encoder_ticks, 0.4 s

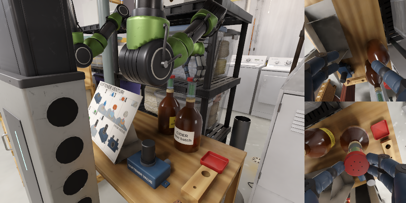R joints 8 -12 133 37 -104 124, 382 -200 342, -1 -2 -100, -45 -89 3, 35, tips 0 -25 144, 12 27 146, -12 27 147. L joints 2 0 132 30 -101 162, 432 161 402, -12 -15 -98, 82 -57 -1, 55, tips 0 37 145, 12 -36 147, -12 -35 147. Torso joints 814. Base. Camera -255 -447 453, 77 55 -32, 58 -81 1
2136,1916,3561,2473,869,3457,35,0,-25,144,12,27,146,-12,27,147,2073,2050,3548,2391,895,3886,55,0,37,145,12,-36,147,-12,-35,147,814,0,0,2048

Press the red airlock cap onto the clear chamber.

2134,1914,3551,2468,879,3450,20,0,-6,138,12,9,141,-12,8,141,2073,2050,3548,2391,895,3886,55,0,37,146,12,-36,147,-12,-36,147,814,0,0,2048
